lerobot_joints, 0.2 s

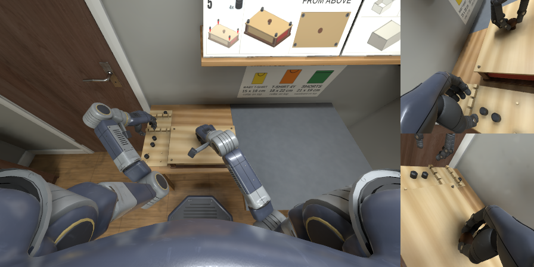R joints -16 0 -15 109 -4 -68 5, 407 -9 112, 5 1 -100, 89 45 5, 19, tips 15 30 124, 21 62 125, 4 66 125, -13 58 122, -28 59 109. L joints -18 23 52 96 19 -102 -74, 459 250 128, 0 0 -100, -70 71 0, 40, tips 15 -20 125, 21 -74 125, 4 -74 125, -13 -75 122, -28 -77 109. Torso joints 660. Base. Head 0 60. Camera 100 1 724, 50 0 -87, 0 -100 0
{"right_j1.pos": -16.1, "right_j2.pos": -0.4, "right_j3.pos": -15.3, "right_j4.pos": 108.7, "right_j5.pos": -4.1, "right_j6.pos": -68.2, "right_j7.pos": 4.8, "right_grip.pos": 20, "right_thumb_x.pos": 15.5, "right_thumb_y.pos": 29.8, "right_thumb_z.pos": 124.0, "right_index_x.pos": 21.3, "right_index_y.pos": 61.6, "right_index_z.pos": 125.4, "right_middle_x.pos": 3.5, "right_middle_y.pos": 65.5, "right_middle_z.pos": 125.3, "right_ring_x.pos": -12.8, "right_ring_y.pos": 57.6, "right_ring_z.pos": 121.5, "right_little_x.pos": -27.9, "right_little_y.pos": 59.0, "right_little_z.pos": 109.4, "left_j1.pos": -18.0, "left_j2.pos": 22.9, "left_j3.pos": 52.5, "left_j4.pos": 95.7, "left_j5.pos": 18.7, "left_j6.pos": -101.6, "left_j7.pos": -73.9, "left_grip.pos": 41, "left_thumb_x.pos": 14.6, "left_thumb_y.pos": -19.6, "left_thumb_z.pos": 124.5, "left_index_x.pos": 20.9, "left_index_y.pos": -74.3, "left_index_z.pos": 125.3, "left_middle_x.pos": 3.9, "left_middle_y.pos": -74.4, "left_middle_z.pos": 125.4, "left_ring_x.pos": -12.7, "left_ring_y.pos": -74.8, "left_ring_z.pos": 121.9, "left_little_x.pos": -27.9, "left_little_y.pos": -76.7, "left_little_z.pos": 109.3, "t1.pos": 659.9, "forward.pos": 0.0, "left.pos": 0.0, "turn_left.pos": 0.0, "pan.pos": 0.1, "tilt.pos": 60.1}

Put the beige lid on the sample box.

{"right_j1.pos": -16.2, "right_j2.pos": -0.7, "right_j3.pos": -15.3, "right_j4.pos": 108.3, "right_j5.pos": -4.2, "right_j6.pos": -67.6, "right_j7.pos": 4.8, "right_grip.pos": 4, "right_thumb_x.pos": 18.6, "right_thumb_y.pos": 62.1, "right_thumb_z.pos": 110.8, "right_index_x.pos": 20.0, "right_index_y.pos": 43.0, "right_index_z.pos": 118.2, "right_middle_x.pos": 5.2, "right_middle_y.pos": 49.4, "right_middle_z.pos": 117.9, "right_ring_x.pos": -12.8, "right_ring_y.pos": 57.5, "right_ring_z.pos": 121.5, "right_little_x.pos": -27.8, "right_little_y.pos": 58.9, "right_little_z.pos": 109.4, "left_j1.pos": -18.0, "left_j2.pos": 22.9, "left_j3.pos": 52.5, "left_j4.pos": 95.8, "left_j5.pos": 18.8, "left_j6.pos": -101.6, "left_j7.pos": -73.9, "left_grip.pos": 41, "left_thumb_x.pos": 14.7, "left_thumb_y.pos": -19.4, "left_thumb_z.pos": 124.5, "left_index_x.pos": 20.9, "left_index_y.pos": -74.3, "left_index_z.pos": 125.3, "left_middle_x.pos": 4.0, "left_middle_y.pos": -74.5, "left_middle_z.pos": 125.4, "left_ring_x.pos": -12.7, "left_ring_y.pos": -74.9, "left_ring_z.pos": 121.9, "left_little_x.pos": -27.9, "left_little_y.pos": -76.8, "left_little_z.pos": 109.3, "t1.pos": 660.0, "forward.pos": 0.0, "left.pos": -0.2, "turn_left.pos": 0.0, "pan.pos": 0.0, "tilt.pos": 60.1}
